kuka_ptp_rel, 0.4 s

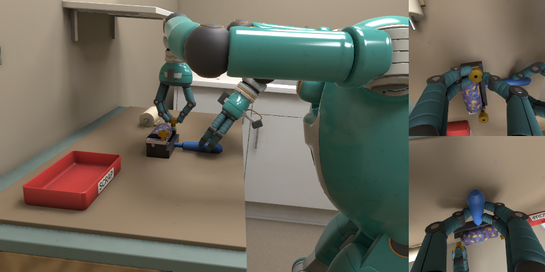R joints 108 27 -88 121 52 -79 32, 399 91 34, 51 23 -83, -10 97 21, 18, tips 0 -18 145, 12 19 147, -12 15 145. L joints 97 37 -64 86 -92 98 -117, 505 41 81, -1 0 -100, -100 10 1, 16, tips 0 17 145, 12 -16 146, -12 -16 146. Torso joints 454. Base. Camera 254 934 309, 17 -94 -29, -98 -20 7

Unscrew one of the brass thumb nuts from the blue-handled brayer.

R: GRIP(3.3)
L: PTP_REL {A1 -0.13, A2 -0.44, A3 0.44, A4 -0.43, A5 -0.40, A6 0.46, A7 49.95}
L: GRIP(1.4)
